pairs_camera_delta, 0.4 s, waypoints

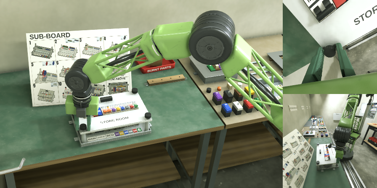R -213 129 1592, -5 79 61, 100 5 2, 31. Base. Camera 1165, 5 -79 -61

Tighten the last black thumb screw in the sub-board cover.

position x=+0 y=+0 z=+0 rotation rx=+1.9 ry=-29.3 rz=-22.7 | base forward=+0 left=+0 turn_left=+0.0
